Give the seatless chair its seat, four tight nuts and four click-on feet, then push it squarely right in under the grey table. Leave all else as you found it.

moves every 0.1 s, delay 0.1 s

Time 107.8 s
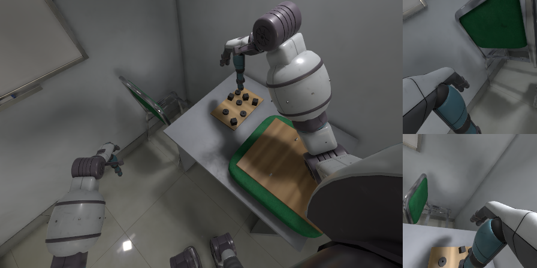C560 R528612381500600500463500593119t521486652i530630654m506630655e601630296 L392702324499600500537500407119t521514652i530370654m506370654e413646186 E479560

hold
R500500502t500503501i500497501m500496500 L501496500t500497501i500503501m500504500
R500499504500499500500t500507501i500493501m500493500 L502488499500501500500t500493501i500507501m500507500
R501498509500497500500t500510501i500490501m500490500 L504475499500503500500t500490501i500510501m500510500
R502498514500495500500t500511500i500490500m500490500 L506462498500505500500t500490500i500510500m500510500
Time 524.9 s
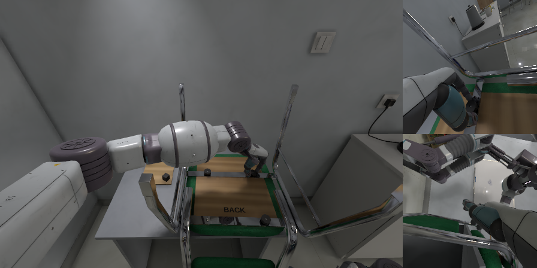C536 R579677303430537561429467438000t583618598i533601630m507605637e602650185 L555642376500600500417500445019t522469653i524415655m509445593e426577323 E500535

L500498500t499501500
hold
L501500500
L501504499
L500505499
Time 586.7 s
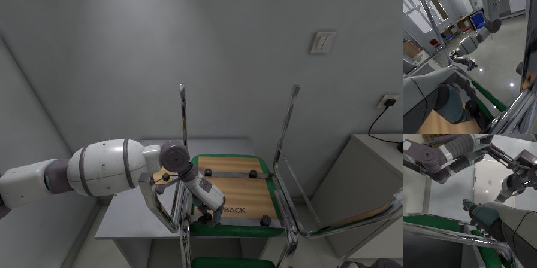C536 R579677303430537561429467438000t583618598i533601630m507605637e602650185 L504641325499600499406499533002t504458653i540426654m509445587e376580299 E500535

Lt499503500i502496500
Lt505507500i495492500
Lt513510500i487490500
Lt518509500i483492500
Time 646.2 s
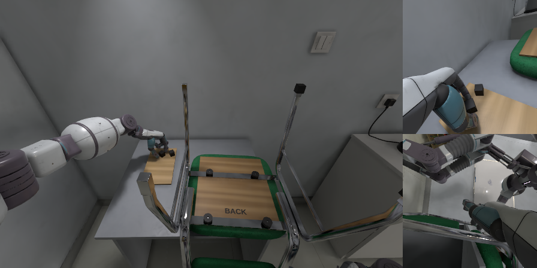C536 R579677303430537561429467438000t583618598i533601630m507605637e602650185 L442658423520597484440499420020t522470653i523414655m508446592e387576308 E500535

Lt500490500i501510500
Lt499497500i500505500
Lt500498499i500504498
Lt501487496i502515495m500500497
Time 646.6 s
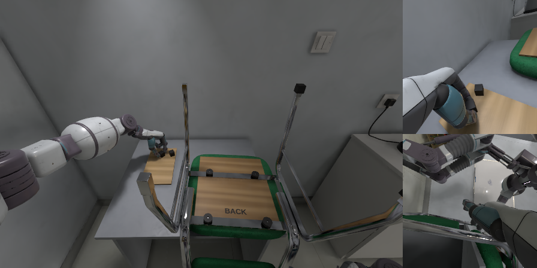C536 R579677303430537561429467438000t583618598i533601630m507605637e602650185 L442657423520597484440499420010t521464653i523422655m508446592e387576308 E500535

Lt503476492i504524491m500501496
Lt503473490i504526490m500500496
Lt504472491i505526490m500500496
Lt504473491m500500496
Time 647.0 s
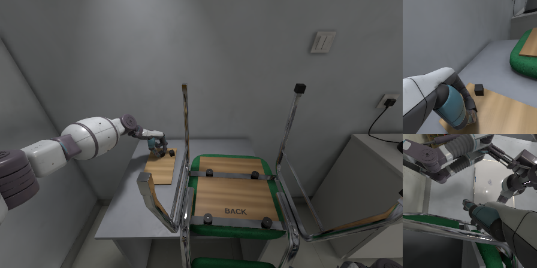C536 R579677303430537561429467438000t583618598i533601630m507605637e602650185 L442657423520597484440499420007t521462652i524424654m509446588e387576308 E500535

Lm500500496
Lm500500496
L500496500
L500489500m500500496
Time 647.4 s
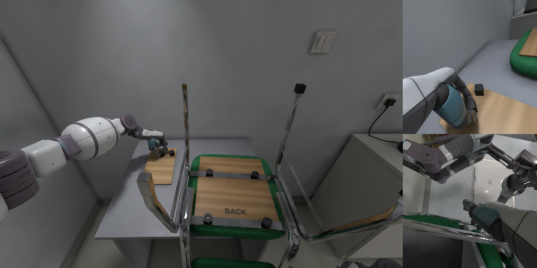C536 R579677303430537561429467438000t583618598i533601630m507605637e602650185 L442657423520597484440499420007t521462652i527424654m509446584e387576308 E500535

L501477496500501500500
L503467488500503500500
L505461479500506500500t506474491m500498498
L508461468500508500500e471477486
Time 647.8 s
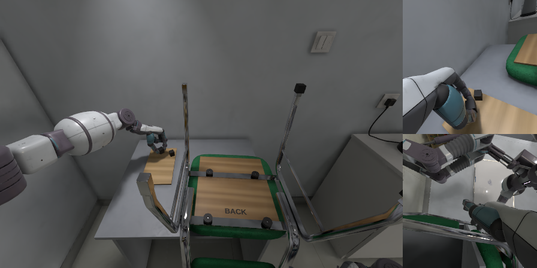C536 R579677303430537561429467438000t583618598i533601630m507605637e602650185 L442647420520597483437499422007t521462652i527424654m509446580e382572306 E500535

L510462461500510500500e470477484
L511462458499512500500e473480483
L512463457499512499500e476484483
L512464456499512499500e478484484
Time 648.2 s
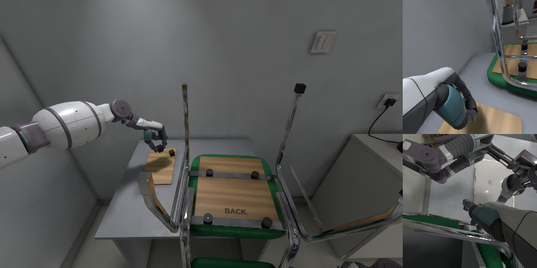C536 R579677303430537561429467438000t583618598i533601630m507605637e602649185 L447631404516597481427499432008t522462652i527424654m509444578e370562300 E500535

L511463456499512500500
L511464456498513500500
L512462457499512499500
L512463457499512499500e486485487
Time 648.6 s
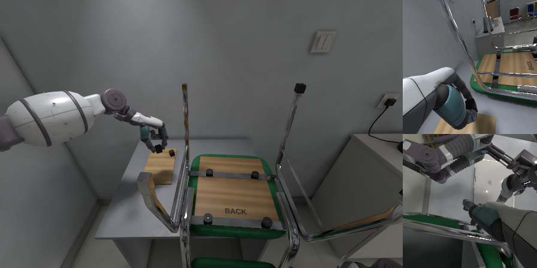C536 R579676303430537561429467438000t583618598i533601630m507605637e602650185 L452616386513597479416499446008t522462652i527424654m509444578e361556293 E500535

L512462458498511500500e489483490
L512461458498510500500t506473491e489484489
L512462459499509500500e489486488
L511460459499509499500e491485490
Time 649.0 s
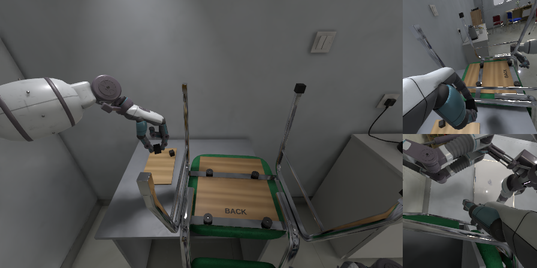C536 R579677303430537561429467438000t583618598i533601630m507605637e602650185 L456603370510597477410499457008t522462653i527424654m509444578e356550287 E500535

L512459459498509499500
L512461459498508500500
L512460460499508500500
L512460460499509500500t507473491e496486495
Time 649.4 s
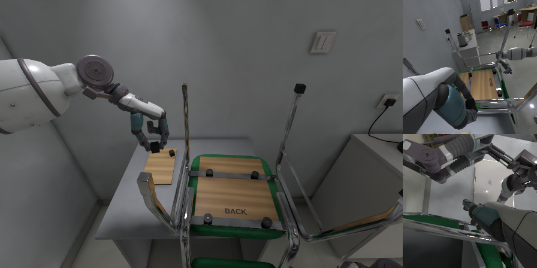C536 R579677303430537561429467438000t583618598i533601630m507605637e602650185 L461584351507597476405499469008t522462653i527423655m509444578e352544283 E500535

L512460459499509500500e497484496
L512459459499509499500e499483497
L512459459499508499500e499485497
L512459460499508500500e500485499
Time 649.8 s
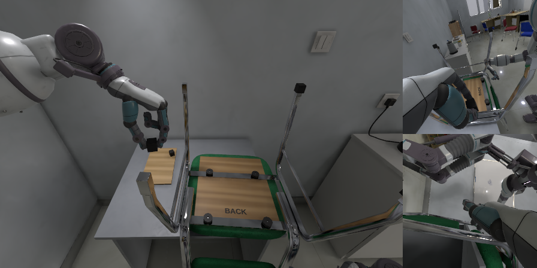C536 R579677303430537561429467438000t583618598i533601630m507605637e602650185 L466568334504597476402499481008t525462653i527423655m509444578e350538280 E500535

L512462459498509500500e503485502
L513460459498509500500e504483503
L512459459499508500500e504483503
L511460459499508500500e505483503
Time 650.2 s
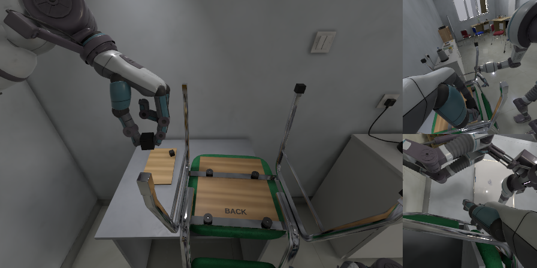C536 R579677303430537561429467438000t583618598i533601630m507605637e602650185 L471551317501597475400499493008t525462653i527423655m509444578e350531280 E500535

L509463461499508499500e505483502
L508469465499507499500
L506480473498505500500
L504489483498503500500
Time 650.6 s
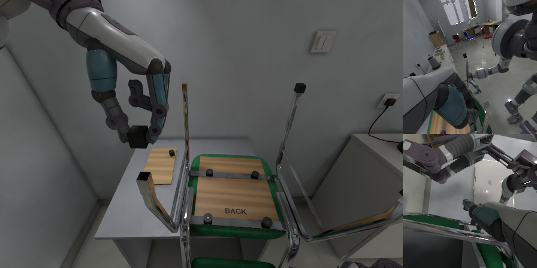C536 R579676302430537561429467438000t583618598i533601630m507605637e602649185 L475537302499597475400499503008t525462653i527423655m509444578e352524280 E500535

L502497492499502500500
hold
hold
L500500500
hold
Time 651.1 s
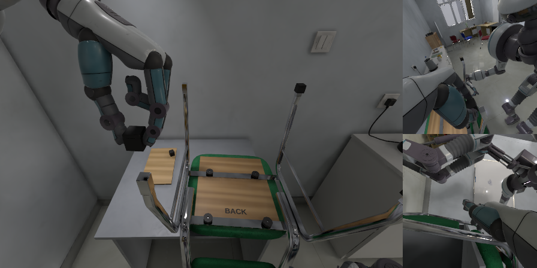C536 R579676302430537561429467438000t583618598i533601630m507605637e602649185 L475536299498597475400499505008t525462653i527423655m509444578e353523281 E500535

L500501499
L500502498
L501503496
L501504495
L501504495
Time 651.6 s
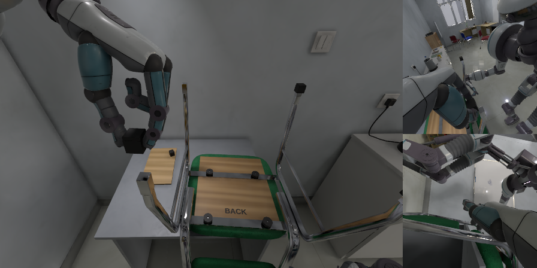C536 R579676302430537561429467438000t583618598i533601630m507605637e602649185 L476537298498597474400499505008t525462653i527423655m509444578e352523281 E500535

L501504495499500499500t503474491
L501503496
L501503496
L501504496
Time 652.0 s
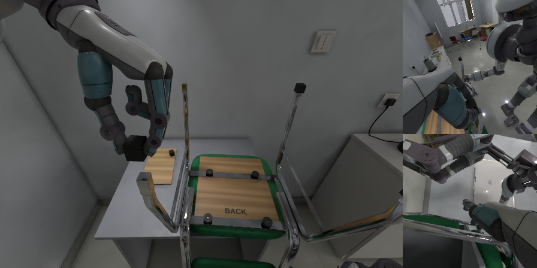C536 R579676303430537561429467438000t583618598i533601630m507605637e602649185 L476538296498596474400500505008t525462653i527423655m509444578e352524280 E500535

L501504495
L501504495
L501503495
L501504496
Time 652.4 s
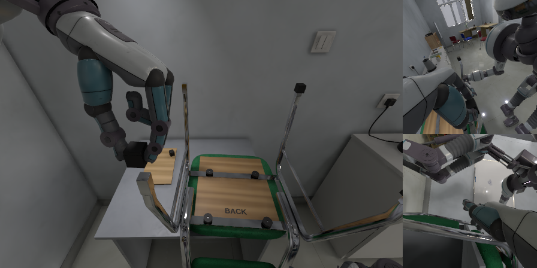C536 R579676303430537561429467438000t583618598i533601630m507605637e602649185 L477540294499596474400500505008t525462653i527423655m509444578e351525279 E500535

L501504497
L501505498e498498497
L500505499e498498497
L500506500
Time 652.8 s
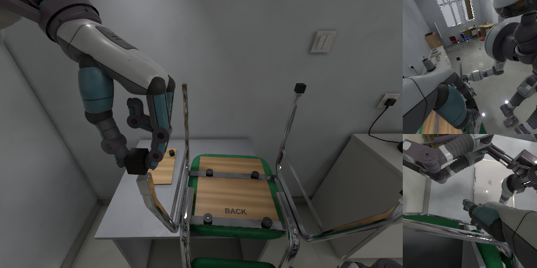C536 R579676302430537561429467438000t583618598i533601630m507605637e602649185 L477542292499596474400500505008t525462653i527423655m509444578e351525279 E500535

L500506500
L500507500
L500506500
L500506500
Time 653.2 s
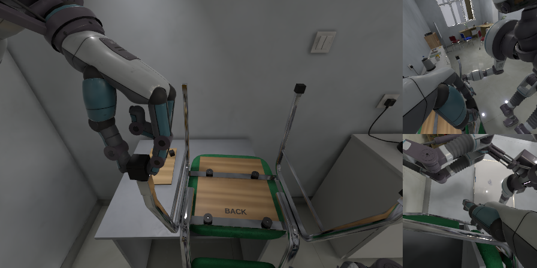C536 R579677303430537561429467438000t583618598i533601630m507605637e602650185 L477544292499596473400500505008t525462653i527423655m509444578e350526278 E500535

L500505500
L500505500
L500506500
L500506500
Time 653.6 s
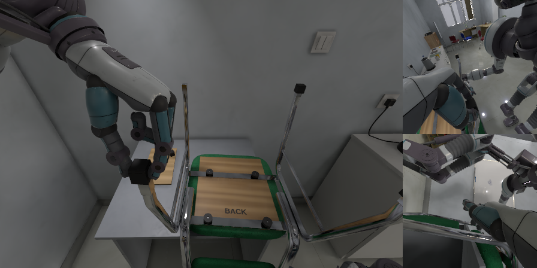C536 R579677303430537561429467438000t583618598i533601630m507605637e602650185 L477547292499596474400500505008t525462653i527423655m509444578e350527278 E500535

L500507501
L500509501
L500499501
hold
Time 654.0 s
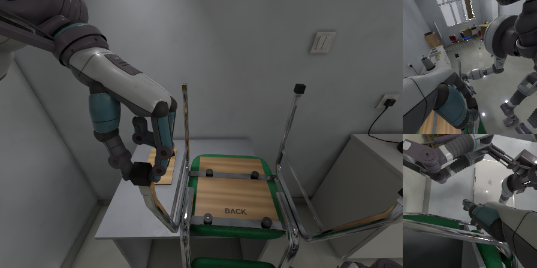C536 R579677303430537561429467438000t583618598i533601630m507605637e602650185 L477549293499596474400500505008t525462653i526423655m509444578e350529278 E500535

hold
hold
hold
hold
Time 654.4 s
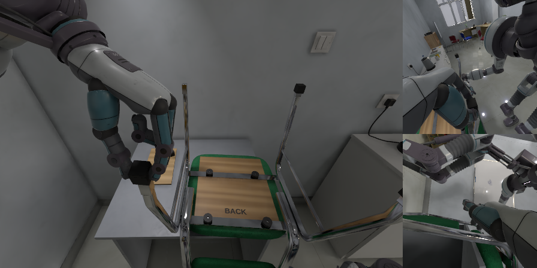C536 R579677303430537561429467438000t583618598i533601630m507605637e602650185 L477547292499596474400500505008t525462653i526423655m509444578e350528279 E500535

L500501500500499500500
L500503499500495500500
L500505498500495500500
L500506498500501499500
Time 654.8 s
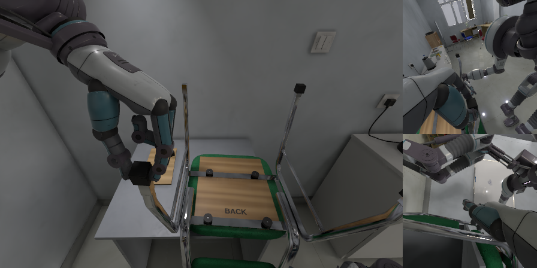C536 R579677303430537561429467438000t583618598i533601630m507605637e602650185 L477548292499596473400500502008t525462653i526423655m509444578e349528277 E500535

L500506498500507500500
L501505499500509500500
L500504499500507500500
L499504499500500500500
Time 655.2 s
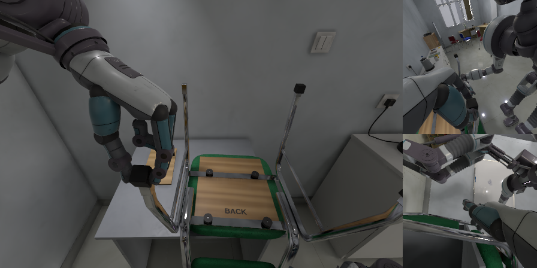C536 R579677303430537561429467438000t583618598i533601630m507605637e602650185 L477549292498597474400500508008t526462653i526424654m509444578e350530279 E500535

L499504498500495500500
Lt501473490i502526490
hold
L500502499
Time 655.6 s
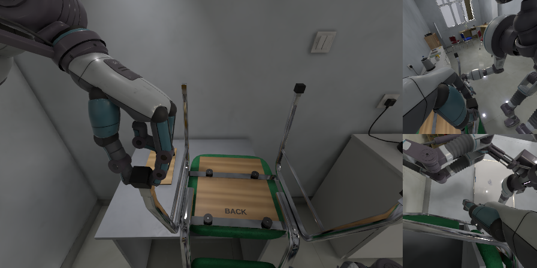C536 R579677303430537561429467438000t583618598i533601630m507605637e602650185 L477550292500597474400501505008t525462653i526423654m509444578e349530278 E500535

hold
L500504499t504466486i506533486
L500505499t504463485i507535484
L500507499
